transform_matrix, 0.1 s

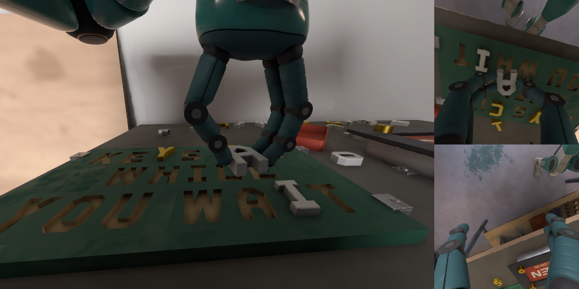R 287 -495 154, -1 -1 -100, 0 100 -1, 126, tips 0 -75 146, 12 74 147, -12 74 147. L 328 52 74, 0 -1 -100, -58 82 -1, 29, tips 0 23 145, 12 -23 146, -12 -22 147. Base. Camera 183 31 132, 88 32 -34, 34 -94 0
right matrix: -1.000 -0.001 -0.006 0.287 -0.001 1.000 -0.010 -0.495 0.006 -0.010 -1.000 0.154; gripper: 0.126; thumb: 0.000 -0.075 0.146; index: 0.012 0.074 0.147; middle: -0.012 0.074 0.147
left matrix: -0.817 -0.576 0.001 0.328 -0.576 0.817 -0.010 0.052 0.005 -0.008 -1.000 0.074; gripper: 0.029; thumb: 0.000 0.023 0.145; index: 0.012 -0.023 0.146; middle: -0.012 -0.022 0.147
base: 0.000 0.000 0.000

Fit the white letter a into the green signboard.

right matrix: -1.000 0.000 -0.004 0.287 0.000 1.000 -0.009 -0.495 0.004 -0.009 -1.000 0.155
left matrix: -0.905 -0.425 -0.001 0.317 -0.425 0.905 -0.010 0.037 0.005 -0.008 -1.000 0.064; gripper: 0.014; thumb: 0.000 0.011 0.141; index: 0.012 -0.013 0.143; middle: -0.012 -0.012 0.144
